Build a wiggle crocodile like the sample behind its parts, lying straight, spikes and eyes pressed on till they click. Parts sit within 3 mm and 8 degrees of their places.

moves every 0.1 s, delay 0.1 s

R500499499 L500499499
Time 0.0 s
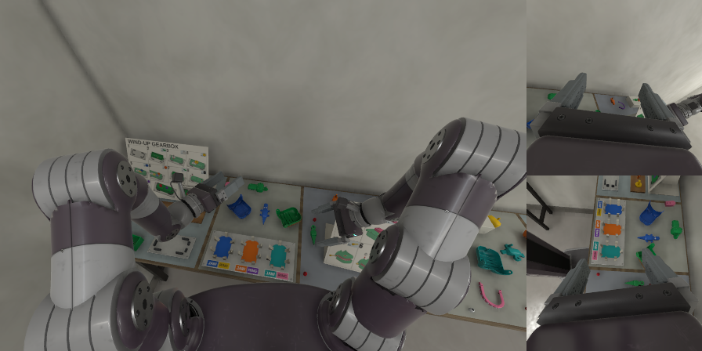C548 R543653327432573509495483599094e570546300 L476623356565507576570456444094e443553292 E498549

E490500
E466500
E432500
E402500
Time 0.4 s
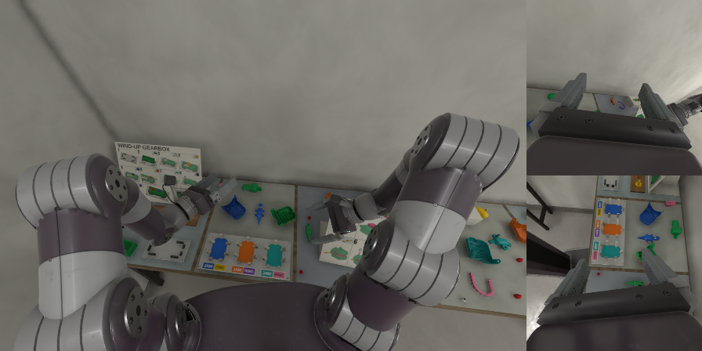C548 R535653330432573504488484598094e565546305 L467623353559507581574456449094e439553288 E493549

E385500
E385500
E403500
E436500
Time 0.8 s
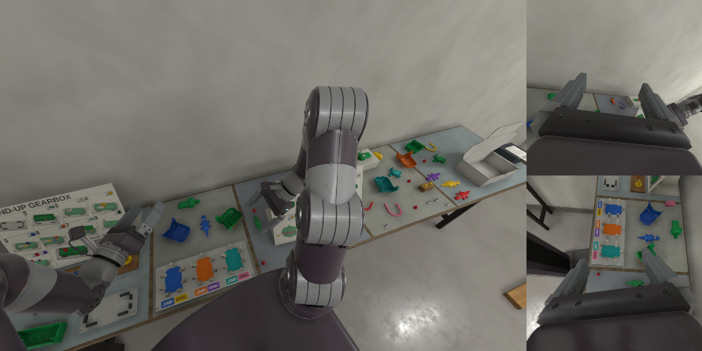C548 R487653335437573472445484582094e524546326 L415623324516507598589456489094e420553253 E467549

hold
hold
hold
hold
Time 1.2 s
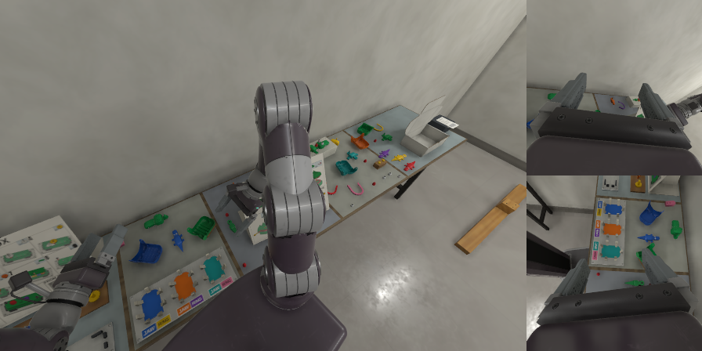C548 R470653331443573463432484572094e509546328 L401623309500507600590456503094e417553239 E457549

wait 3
E514500
E542500
E576500
E604500
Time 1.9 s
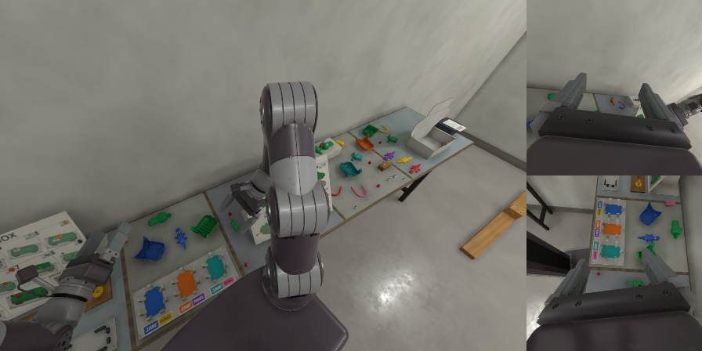C548 R473653332442573464434484573094e511546328 L403623312502507600590456501094e418553242 E459549

E618500
E613500
E590500
E555500
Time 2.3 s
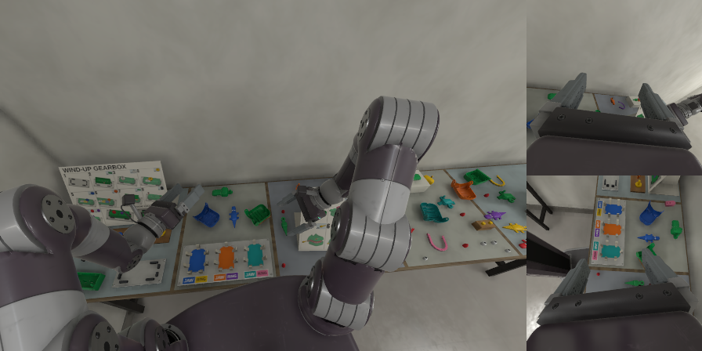C548 R524653333432573496477484596094e556546312 L453623349549507587580456459094e433553280 E487549

hold
hold
hold
hold
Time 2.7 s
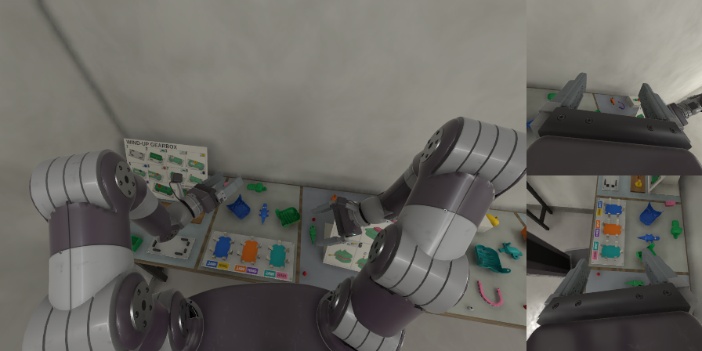C548 R542653327432573509495484599094e570546300 L476623356564507576571456444094e443553292 E498549

hold
hold
L499502499498499501475
L498504499495498503500
L498507500491497506500
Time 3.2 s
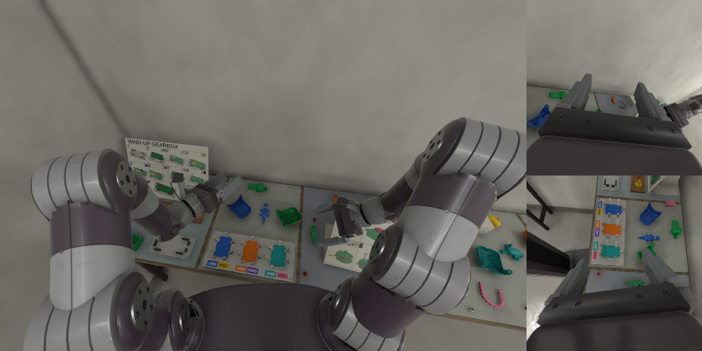C548 R543653327432573509495484599094e570546300 L476623356564508576571456445077e443553292 E498549

L498511501487495508500
L497513501485494509500
Re500500499 L497513500485493510500e510483489
L496513500485492510500e511485489
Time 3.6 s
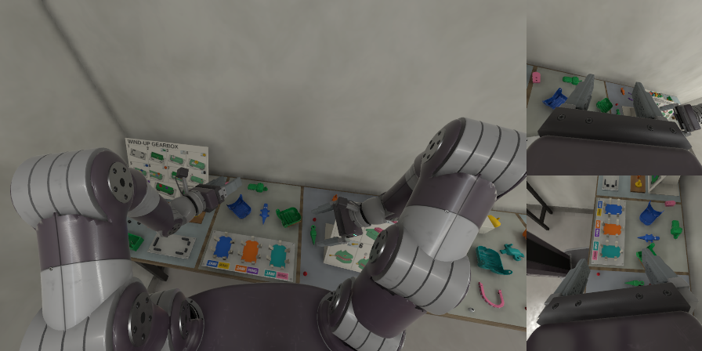C548 R543653327432573509495484599094e570546300 L475629357556531577580456460069e446547287 E498549

Re500500499 L496514500485492510500e511487489
L496513500486491510500
L495512500486490511500
L495513500486490510500
